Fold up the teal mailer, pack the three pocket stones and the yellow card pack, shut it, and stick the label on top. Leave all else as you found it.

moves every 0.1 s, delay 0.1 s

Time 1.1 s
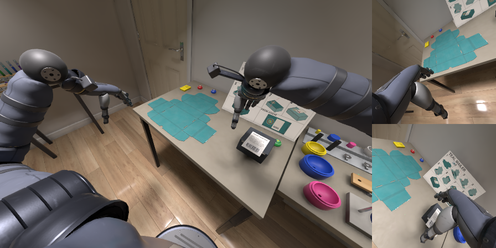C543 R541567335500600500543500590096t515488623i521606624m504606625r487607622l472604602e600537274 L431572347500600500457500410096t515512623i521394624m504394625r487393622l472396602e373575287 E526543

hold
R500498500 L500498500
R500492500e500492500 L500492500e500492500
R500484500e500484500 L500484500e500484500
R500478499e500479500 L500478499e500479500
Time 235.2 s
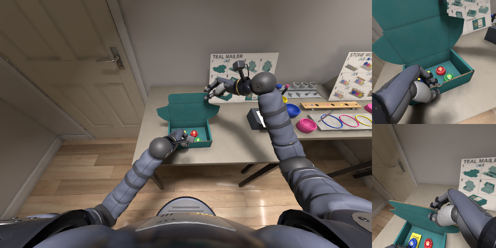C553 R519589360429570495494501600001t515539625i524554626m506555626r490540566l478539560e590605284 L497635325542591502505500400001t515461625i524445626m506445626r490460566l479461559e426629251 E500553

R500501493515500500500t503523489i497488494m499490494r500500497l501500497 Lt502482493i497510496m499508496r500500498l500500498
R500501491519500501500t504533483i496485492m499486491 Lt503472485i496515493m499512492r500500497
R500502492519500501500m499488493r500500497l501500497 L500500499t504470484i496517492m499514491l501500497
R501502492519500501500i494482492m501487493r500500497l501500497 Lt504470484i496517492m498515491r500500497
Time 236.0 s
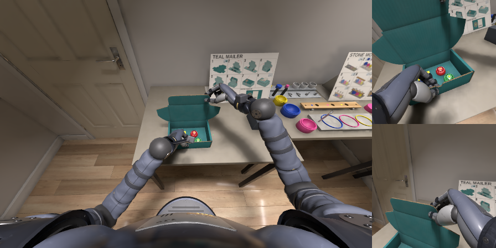C553 R519590356428564527495456590000t517541624i525555627m502551624r490540560l479539554e593615265 L498635325542591502505500400000t513459624i519447625m503447625r491460561l480461555e426629250 E500553

R500508496519500501500
R500509496519500501500t499530484i492477489r500501498l500501499 L500500500
R499510498519500501500 Li500516493r499499499l500499499
R499511499519500501500
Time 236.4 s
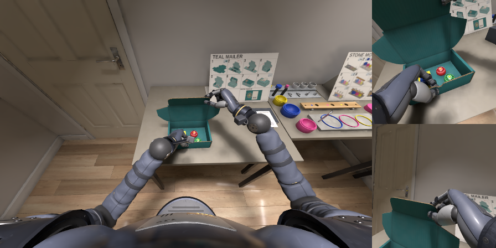C553 R520591354427554542495435576000t519542624i527556627m502550624r490540558l479539553e595617255 L497635325542591503506500400000t514459624i519448625m509447625r491460558l479461553e426629250 E500553

R499513500519500501500t498529485i494475488m503488493r499501499l500501499
R499514503518500501500 Li495514493m496514492r500499499l500499499
R499516506518500501500
R499517508518500501500t497528486m500489494r500502499l500501499
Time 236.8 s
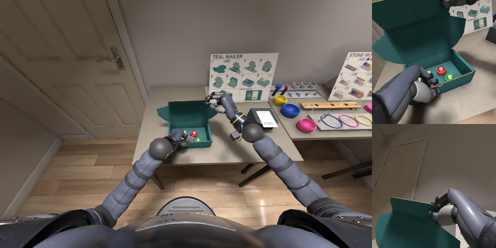C553 R520592354426538555497416554000t518543623i524556627m504551624r490541557l478541552e604611254 L497635326542591503507500400000t516460624i526448625m509447624r490460557l479460552e426629251 E500553

R499517508518500500500 Li497515493r500498499l500499499
R499517507518500500500
R498517506518500500500t496527486m496489494
R498521510517499501500
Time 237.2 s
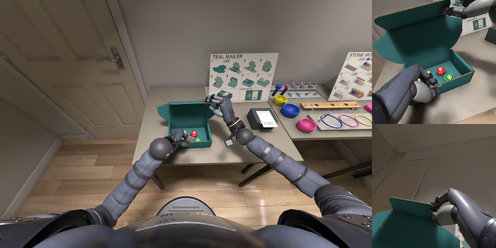C553 R520596357426518565499403525000t519543623i524556627m509553625r490543556l478542551e607606261 L497635325542591503506500400000t515459624i523447625m505447625r490458556l478458551e426629250 E500553

R498522512514499500500t497520491i496481492m498491496 Lt503477489i498512495m500510494
R499513507502500499500t500507497i499494498m502495498 Lt501492497i499504498m500504498
R500501500488500498500t502500500i499502500m503499500 Lt500501500i499499500m500499500
R500493495481500498500t501500500i496505501m501501500 Lt499502500i499498500m500497500
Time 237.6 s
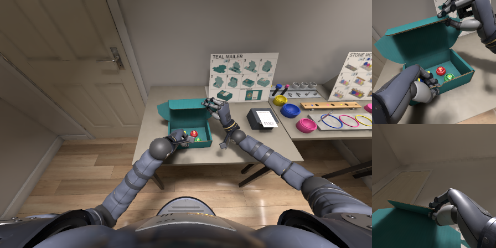C553 R519601359426505567500400507000t517541624i528552626m507555626r490543556l478542551e603608266 L497635325542591503506500400000t516460624i524448625m506447625r490457556l478458551e426629250 E500553

R500492493480500498500t501498499i499505500m501502499 Lt499502500i500497500m499496500
R499493494481500499500t500497500i500504500m501502499 Lt499503500i500496500m499496500
R499493496481500499500t499487500i499513499m500511498r500498504l500498504 Lt500510500i500488499m500490500r500502504l500502504
R499492496482500499500t498489501i498510499m499511499r500499504l500499503 Li500490500r500501504l500501503
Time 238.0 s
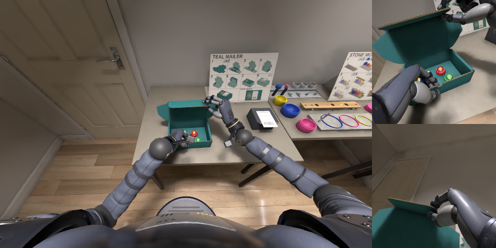C553 R519598356426523563498406533005t518539624i525559627m510559626r490543556l478542551e607606260 L497635325542591503506500400004t515463624i523444625m505443625r490457556l478458551e426629250 E500553

R501490494483499500500t498491500i499505499m498508499r500498507l501498506 L499497500r500502507l501502506
R509487491483498503500t498496500m497501500r500500504l501499502 L493484500500500499500l501501503
R517485489483498506500i500498500m498498501r500500504l500500502 L485470501501500496500r500501505l500500502
R521486488483498507500r500500502l500500502 L475467504501499491500r500500502l500500502
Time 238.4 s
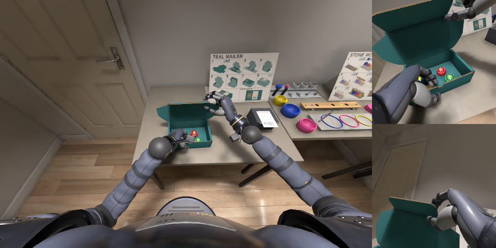C553 R521594353425538554498417556025t516528624i524568626m508569624r490541562l479540556e606610253 L496633325543590503506500400022t515472624i523434625m506434625r490460563l479461556e426629251 E500553

R523489490483498507500r500500502e506498484 L468472506502498487500r500500502
R525495493483498508500e514490488 L463480508502497484500
R526502496483498508500r500499501l500500502e523479492 L461485509502497484500l500500502
R526508500482498508500r500499501e528470496 L460486510502498484500
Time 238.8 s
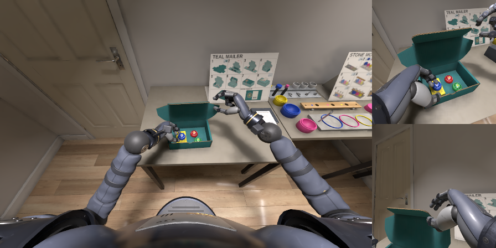C553 R531590348419541541505434575024t516527624i524567626m507567626r490541565l478540558e609608246 L484620328557582506509501400023t515472624i523434625m506434625r490460565l478461558e416627248 E500553

R527512504482499508500r500499501l501500501 L460487510502498484500
R526516505483499507500 L460488510502497484500
R524516505483498507500 L460488510502497484500
R523516506483498508500 L462487513502497484500
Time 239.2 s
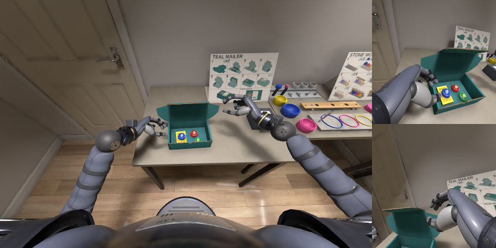C553 R541595349413541528509457590024t516527624i524567626m507567626r490540566l479540559e618598244 L468614332575566511513501401023t515472624i523434625m506434625r490460566l478461560e404623239 E500553

R520517509483498508500 L466488519502497483500
R510518516482498508500 L476491528502497483500
R500516522483498507500 L486493536502498484500
R492514525485498506500 L497496540502498487500
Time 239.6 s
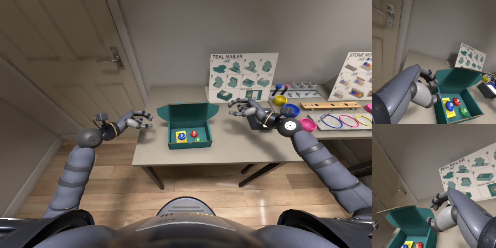C553 R549601351408537517510479597024t516527624i523567626m507567626r490540566l479540559e618598247 L455609339586548515517501401023t515472624i523434625m506434625r490460566l478461560e398620238 E500553

R489511523489499505500 L503498539502498490500
R492506514494500502500 L504499524501499494500
R497501504498500500500 L502499508
L500499499
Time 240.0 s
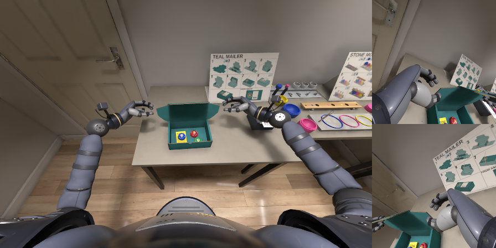C553 R545606361405531508508500600024t516527624i523567626m507567626r490540566l479540559e614600257 L454606355593531518519500402023t515472624i523434625m506434625r490460566l478461560e403622248 E500553

hold
hold
hold
hold
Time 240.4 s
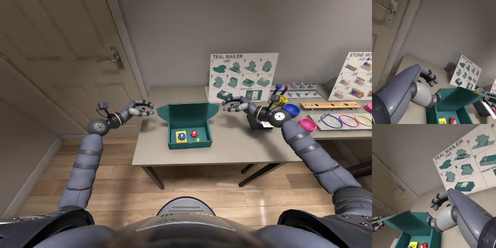C553 R545606361405531508508500600024t516527624i523567626m507567626r490540566l479540559e615599257 L454606356593531518519500402023t515472624i523434625m506434625r490460566l478461560e403622249 E500553

R500500499 L500500500
hold
hold
hold
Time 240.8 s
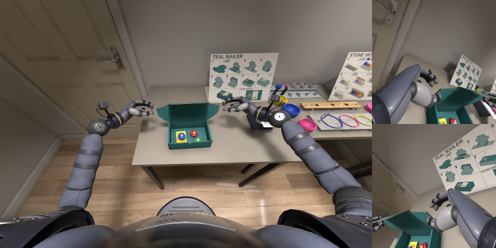C553 R545606361405531508508500600024t516527624i523567626m507567626r490540566l479540559e615599257 L454606356593531518519500402023t515472624i523434625m506434625r490460566l478461560e403622249 E500553

R492503501t500501500i500498500m500499500 L507503500500499500500t500499500i500501500
R483505501t500505499i500496499m500497499r500500499l500500499 L515505500500498500500t500495499i500503499m500502499r500500499l501500499
R478506501t500501500i500499500m500499500r500500501l500499500 L519507501500498500500t500499500i501500500m501499500r500500501l501500500
R480506502t500504499i500498499m500497499r500500499 L518506501500498500500t500496500i500502500m500501500r500500499l500500499
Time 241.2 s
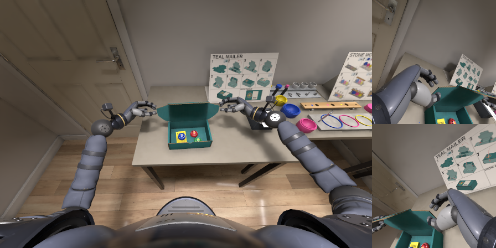C553 R541607361405531508508500600020t516530624i523564625m507565625r490540565l479539559e613600258 L458608356593531520521500402019t515470624i523436625m506435624r490460565l479461559e405623248 E500553

R488504501t499500500i500499500m500499500r500500501l500500501 L511503500t501493499i500503500m500503500r500500497l500500497
R496501500t500501500 Lt500500501i500501501m500502501r500500501l500500501
Rt500505499i500497500m500497499r500501498l500501498 Lt500499500i500501500m500500501r500500501l500500501
R500500500500499500500t500501500i500498500m500497500r500501500l501500500 L500501500t500496499i500503499m500502499r500499500l501500500
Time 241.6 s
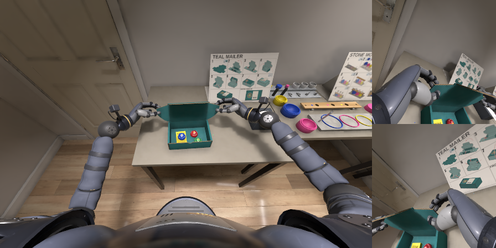C553 R536609361405531508508500600017t515531624i523563625m507564625r490540566l479539560e612602260 L462609356593531521522500403015t515467624i524437626m506437625r490460565l479461559e409625248 E500553

R500500500t500502501i500496501m500496501l500500501 Lt500497500i500506500m500505500r500500501l500500501
Ri500496500m500497501r500500501 Li500504500
Rt500502501i500495500m500495500 Lt499499501i500504500
Rt500504500i500494500m500494500 Lt500498501i500505500m500505500
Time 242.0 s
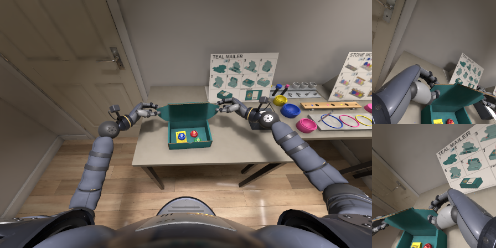C553 R536609361405531507507500600011t515533624i524559626m507560626r490541566l479539560e611602260 L462609356593531521522500403008t515464624i524442625m506440625r490460566l479461560e409625248 E500553

Rt500505500m500495500 Lt500497500m500505500
Rt500505500i500494500m500495500 Lt500496500i500505500m500505500
Rt500505500m500496500 Lt500495500i500505500m500505500
Rt500503499i500498499m500498499l500500499 Lt500498499i500502499m500501499
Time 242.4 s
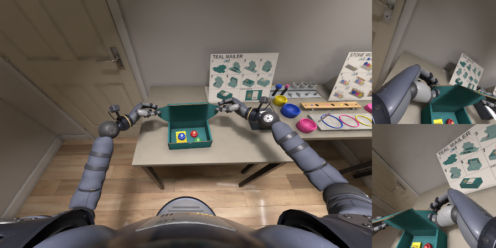C553 R536609361405531507507500600001t515537625i524553626m507554626r490541566l478539560e611602260 L462609356593531521522500403001t515462625i524446626m506445625r490460566l479461560e409625248 E500553

Rt500507497i499497498m499497498r500500498l500500498 Lt501494497i499503498m500502498r500500498l500500499
Rt501512495i498495497m499495496r500500497l501500497 Lt501490496i498505497m500504497r500500497l500500497
Rm499495497 Lt501487495i499503497l501500497
Ri499494498r500500497l501501497 Li499502498r500500497
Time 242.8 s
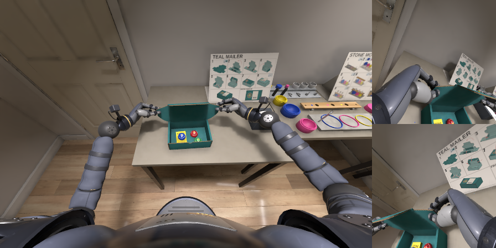C553 R536609361405531507507500600000t515538624i523552625m506553625r490541564l479539558e611602260 L462609356593531521522500403000t515462624i523449626m506447624r490460564l478461558e409625248 E500553

Rr500500497 Li499503497r500500497l501499498e482493501
Rl500500498e503497500 Lt501489497i499505498l501500498e464483503
Rm500494498r500500497l500500498 Lt501490497m499504498r500500497l500500498e458476505
Ll500500498e460474506
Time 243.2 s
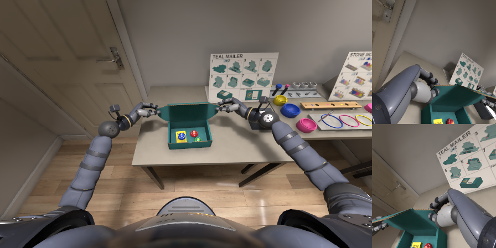C553 R536609361405531507507500600000t515539624i524552625m506553625r490541561l479540555e612601261 L462609356593531521522500403000t515460624i524447625m507446625r491460561l479460555e402621249 E500553

Rr500501497l500501498 Lm499505498r499500497l500500498e463473508
Le467472509
Rr499501498l500501498 L500500500r500499498l500499498e472472510
Le476473510
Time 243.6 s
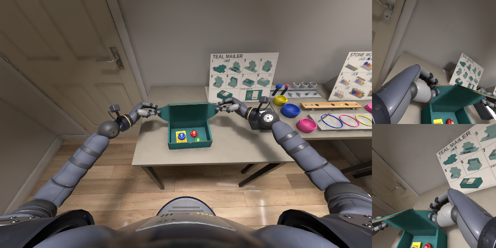C553 R536608361405531507507500600000t515538624i524552625m506552625r491541558l479541553e612601261 L462609356593531522523500403000t515460624i524447626m506446625r490460559l479460553e386610252 E500553

L500500499e479475510
Rr500501499l500501499 Lr499499499l500499499e483477510
Le486479509
Le488480509
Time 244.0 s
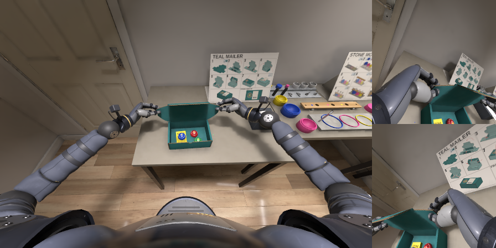C553 R536609361405531507507500600000t515538624i524551625m506552625r490542556l478542551e612601261 L462609356593531522523500403000t515460624i524447626m506446625r490459557l478459552e377599256 E500553

Lr500498499e490483508
Le492485507
Le493486506
Le494487506
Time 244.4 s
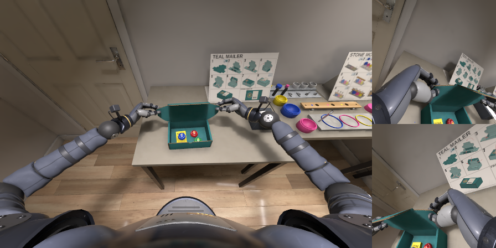C553 R536609361405531507507500600000t515538624i524551625m506552625r490542556l478542551e612601261 L462609356593531522523501403000t515460624i524447626m506446625r490457556l478458551e373592260 E500553

hold
Le496490505
R501501497500504500500 L502500496499498500500
R500501491499509500500e511492487 L503500491500493500500
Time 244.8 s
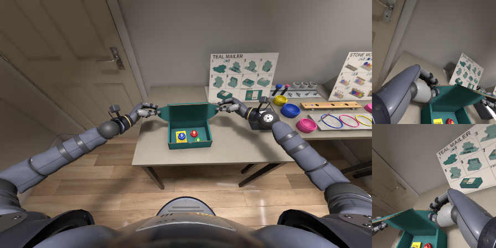C553 R536609361405531507507500600000t515538624i524551625m506552625r490542556l478542551e612601261 L462609356593531522523500403000t515460624i524447626m506446625r490457556l478458551e371588262 E500553

R499500484500512500500e509498480 L504500486500489499500
R496500482500513500500e492519473 L505500486500487500500
R494500485500514501500e471539468 L506500487500485500500
R492500486500516501500 L508500488500484499500e530538477
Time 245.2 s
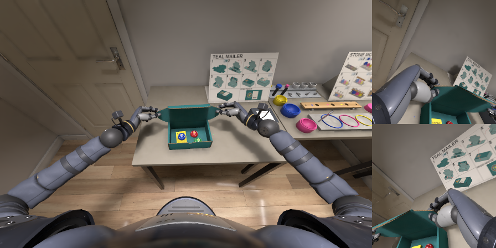C553 R536609357408532522523500597000t515539624i524551625m507553626r490542556l478542551e614602253 L463609352589532534536500407000t514460624i524448625m506446625r490457556l478458551e375598254 E500553

R489500485500518500500 L511500487500483499500t503491497i498505498m500506497
R487500485500519500500t503510497i498495498m499493496r500501500 L514499486500481499500
R485501486500520501500 L517499487500480499500
R485501488500520501500e422530472 L517500490500481500500e560537484
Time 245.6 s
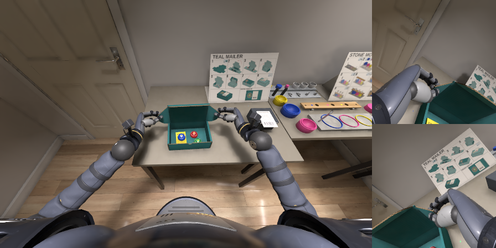C553 R534609351418531548550499587000t515539624i524553626m506552625r490543556l478542551e592621239 L466609347575531558561500421000t515460624i524446626m506447624r490457556l478458551e390614244 E500553

R484501490500519500500e429519477 L517500492500482500500i498508497m500504499e559530488
R483502492499517500500e436510481 L517500494500482500500e559524490
R484502494499516500500i498493497m500496498e441505485 L517500496500483500500e554517495
R484502495499515500500e448501488 L517500498500485500500e542511503
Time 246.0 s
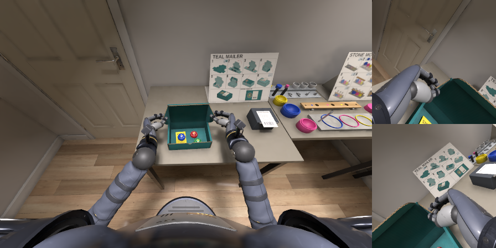C553 R529608348433531568571500570000t516537624i524553626m506552625r490543556l478542551e562630228 L471609344556531577581500441000t516462624i523446626m506447624r490457556l478458551e414627238 E500553

R484502497500514500500e455498491 L516501499500487499500e531507510
R489501499t500507498i499495499m500497499e483499498 Lt500493498i500504498m500502499e512502511
R498501502500495500500t499501500i500499500m500499500e534502509 L500500501500505500500t499499500i500501500m500501500
R507501504499485500500t499499500i500500499m499500500e571500518 L492500503500515500500t499500500i500499500m500499500
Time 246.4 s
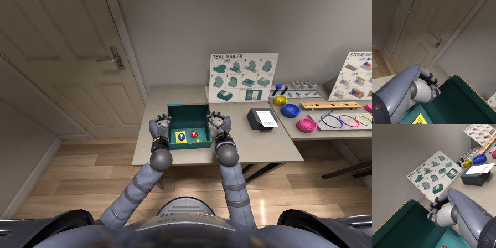C553 R526608347445531578582499558003t517537625i524555626m507553625r490543556l478542551e546630225 L475609344544530584589500454003t517463625i524445626m507446625r490457556l478458551e427630240 E500553

R512501506499481500500t499498499i500502499m500502499e582493521 L489501504499519500500t500502500i499498500m500498500
R515501506499481500500t499497499i500503499m500504499 L486500504499519500500t500503500i500497500m500496500
R516499506500482500500t499493500i500509500m500508500r500499502l500499501 L483499503500518500500t499506499i500491500m500492500r500501502l500501501
R514498505500486500500i500511500m500510501r500497503l500499502e554479513 L485498502500515500500t499507500i500488500m500491501r500502504
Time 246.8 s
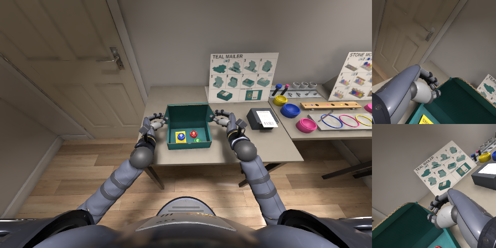C553 R530609349427531561564500577008t516534624i524558625m506556624r490543556l478542551e577628232 L470609345564531570574500433008t516466625i523442626m507444625r490457556l478458551e407624241 E500553

R509498502500493500500i499508500r500497505l501498505e515493503 L492498501i500492499r500501503l501502505
Rt499498500i500502500r500499506l500499503e484507495 Lt499503500i500498499m500496500r500501506l500501504
Ri500499500r500500505l501498505e470513493 Ll500501503
Rm500501500r500500504e467513494 Li500502500r500501505l500500502
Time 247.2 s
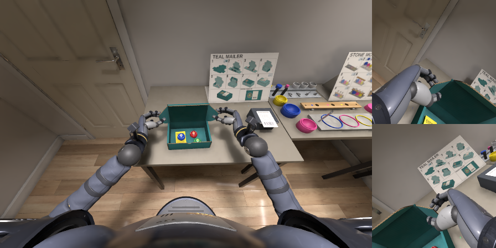C553 R533608349422531554556500583022t515529625i524566625m506565625r490540562l478540555e586624234 L467608345571531563567500426023t515472625i523433625m507435625r490459562l478460556e395618242 E500553

R501500500500499500500t500497500i500503500m500504500e473509495 L499500499500501501500t500504500i500498500m500496500r500500502
R507498498501493497500t500488500i500511500m500512500r500500502l500500502e511496501 L493498497501507504500t500512500i500489500m500488500r500500502l501500502
R513496496502486493500t500484500i500515500m500515500e552479507 L487495495502514507500t500515500i500485500m500485500
R517494497504483491500m500512500e572464512 L485493494503517509500l500500502
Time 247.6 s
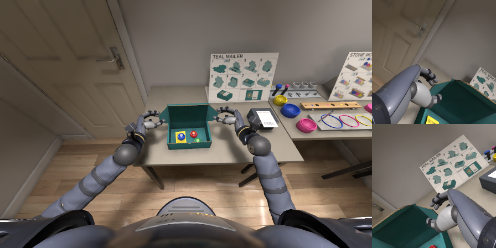C553 R535607349419533549550497586036t515522625i524572626m506572625r490540566l479539559e580627233 L465608344574533559562503421036t515479625i523427625m507427625r490460565l479461558e391615243 E500553

R517492498504482492500e573454515 L485493495502518509500
R515491501503482492500t500498500e569446521 L485492498502518509500l500500501
R513490504503482491500e561439526 L485491503502518509500
R511489510503483491500e544445530 L488490508502518509500
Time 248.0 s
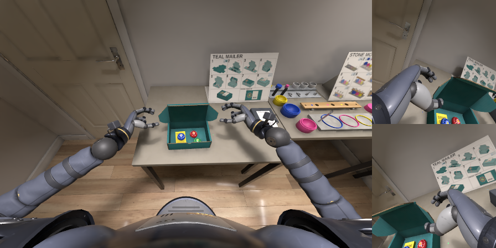C553 R540605347414540531528488595054t515512625i524581625m506581625r490540566l478539559e609608239 L460605342581541542541512410053t515487625i523419625m507419625r490460566l478461559e372595246 E500553

R509489514503484492500e523464529 L492490512502517509500
R504491514503486494500e506485524 L495492513502514507500
R500493511502489495500 L497493512502511505500
R498495509502490495500 L499494509501509505500
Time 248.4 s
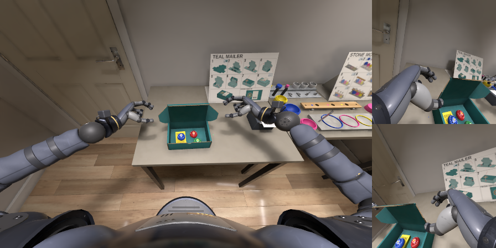C553 R544601352414550513504482598054t515512625i524581625m506581625r490540566l478539559e621592251 L456602345583550523516518403054t515488625i523419625m507419625r490460566l478461559e363575255 E500553

R498495508502491496500 L500495508501508505500
R498496507502492497500 L501496508501507504500
R498497506501494497500 L502497507501507503500
R498498505501495497500 L502498506501506503500
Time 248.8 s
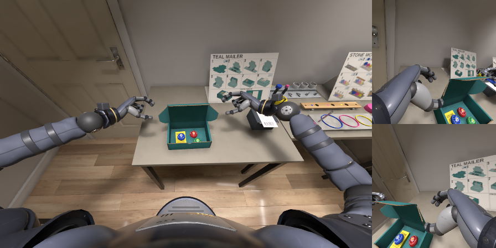C553 R543600355417555502488479597054t515512625i524581625m506581625r490540566l478539559e618594258 L456600349582555513502521402054t515488625i523419625m507419625r490460566l478461559e363564262 E500553

R497498505501495497500 L502498505501506503500
R497498505501494497500 L504498505500506503500
R497498506501493497500 L503498507501506504500
R495498508502492496500 L503499508501508505500
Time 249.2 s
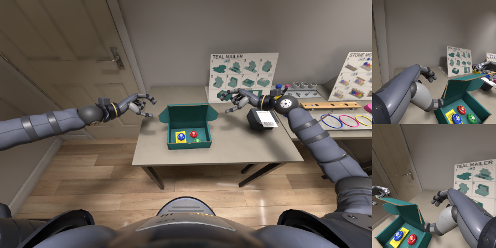C553 R542599357419559497481478596054t515512625i524581625m506581625r490540566l478539559e616594264 L457599351581558507493522403054t515488625i523419625m507419625r490460566l478461559e364553270 E500553

R493497509502491495500 L503498510501509505500
R492497509502489495500 L504497511501510506500
R490498511503487494500 L508499512501513507500e526465530
R487499512503485492500 L511499514502516509500e530469531
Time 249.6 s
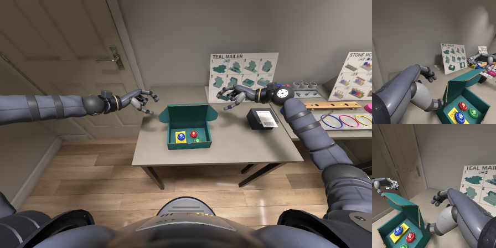C553 R539598361425565486464477590054t515512625i524581625m506581625r490540566l478539559e612594272 L459598356576564497477523405054t515488625i523419625m507419625r490460566l478461559e371536281 E500553

R485500512503483491500 L513502513502517510500e531478530
R485503510504483491500 L514504512502517509500e529486527
R484507506504483491500 L514507508502518509500e526496525
R485509503503483492500 L514509505502517509500e523502522
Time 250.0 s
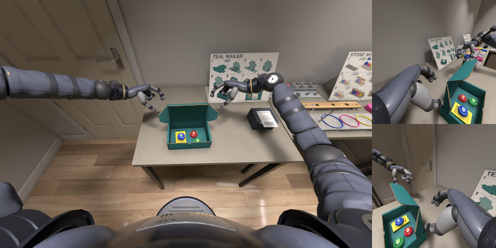C553 R534599364437573474443479579054t515512625i524581625m506581625r490540566l478539559e603591286 L463599360566573483454521414054t515488625i523419625m507419625r490460566l478461559e383526294 E500553

R486511501503486493500 L514512502502514507500e517507517
R488512499502491495500 L513513500502510505500e512510513
R493508498501495497500 L508508499
hold
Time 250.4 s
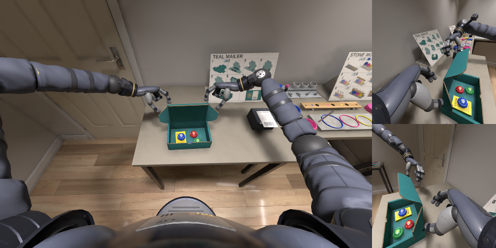C553 R529604365452580465425483564054t515512625i524581625m506581625r490540566l478539559e596589294 L469605361552581472434517427054t515488625i523419625m507419625r490460566l478461559e391529301 E500553

R500499499 L500499499500500500500
hold
hold
R493500491500501500500 L508500494500501500500e498502499
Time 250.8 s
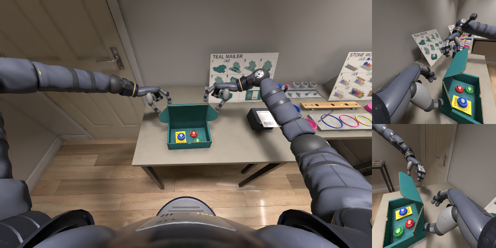C553 R528604365452581465425483564054t515512625i524581625m506581625r490540566l478539559e596589295 L469605361552581472434517427054t515488625i523419625m507419625r490460566l478461559e392529302 E500553

R486500482500502500500 L514500487e496504498
R486501480 L514501484500501500500e494505497
R490501484 L511501485e493505496
R492502487 L510501488e494507497
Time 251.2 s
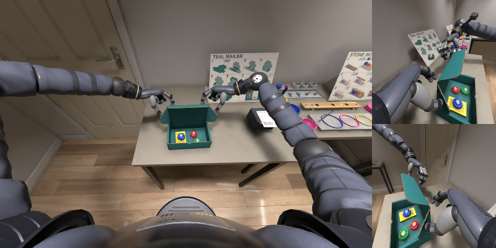C553 R524605358452581466426483565054t514512625i524581625m506581625r490540566l478539559e598592292 L474605356551581471433517428054t514488625i523419625m507419625r490460566l478461559e390530302 E500553

R491503489 L510503490e495508498
R489503489t502501500 L512503491t502499500
R488504489501500500500t502502500 L512503490502500500500
R493506485508500501500 L509506485508500500500t502497500
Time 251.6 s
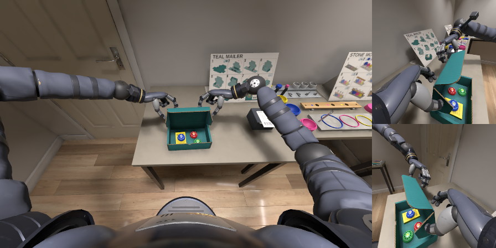C553 R520606353452581466426483565056t514510624i524581625m506581625r490540566l478539559e599593289 L479606352551581471433517428056t514490624i523419625m507419625r490460566l478461559e389533301 E500553

R498508480514500501500t503504500 L504508480514500500500t503497500
R501509478516500501500 L502509478515500501500t503496500
R501510480514500501500 L501510480514500501500
R501512484512500501500t502503500 L501512483512500500500
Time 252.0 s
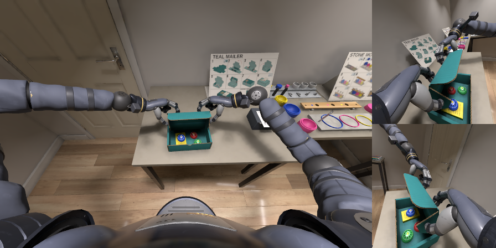C553 R519609346451585482426470560054t515512624i524581625m506581625r490540566l478539559e604597281 L480609345550585487432529432055t515489624i523418625m507419625r490460566l478461559e383537297 E500553

R501514486511500501500 L501514486512500500500
R501516487512500501500 L501516486513500500500i501501500
R501517487513500501500 L500517486514500500500
R502517488514500501500 L500517487514500500500
